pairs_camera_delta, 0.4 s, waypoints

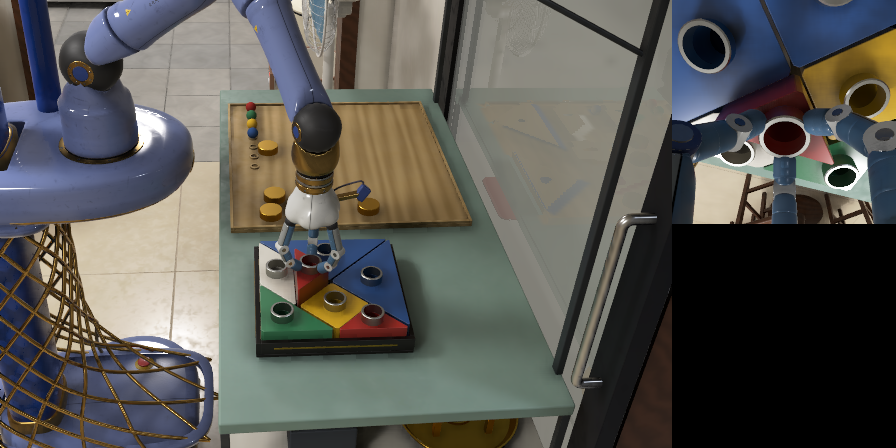R -43 60 1396, -6 82 57, -8 57 -82, 30, tips 0 -23 145, 21 12 145, -20 12 145. Base. Camera 1796, 5 -82 -58

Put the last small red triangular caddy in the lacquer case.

position x=-1 y=+23 z=+16 rotation rx=-0.1 ry=+0.1 rz=-0.1 grip=-14 thumb thumb_x=+0 thumb_y=+23 thumb_z=-12 index index_x=-28 index_y=-16 index_z=-18 middle middle_x=+27 middle_y=-17 middle_z=-18
